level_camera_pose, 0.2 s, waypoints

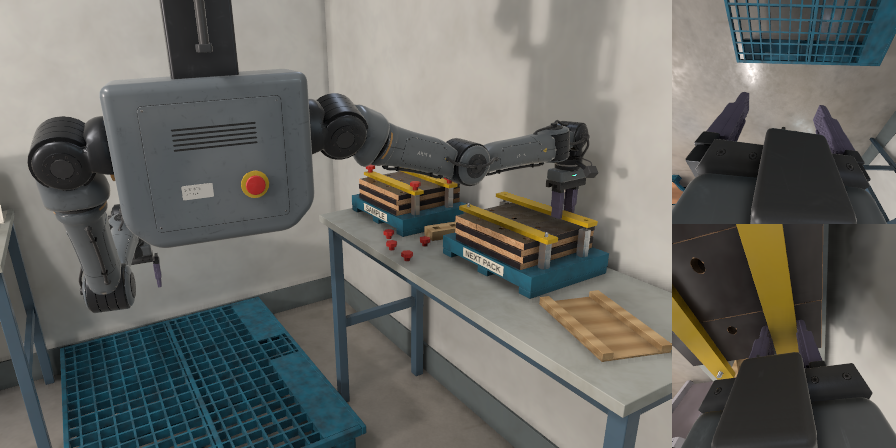R 593 490 1382, 0 100 0, 89 0 45, 35. L -591 653 1384, 0 100 0, 95 0 30, 94. Base. Camera 1501, -2 34 94, 100 5 0
R648623596500600500589500545035 L352663596500600500595500530094 B500500500

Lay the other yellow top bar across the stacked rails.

R648624596500600500589500545026
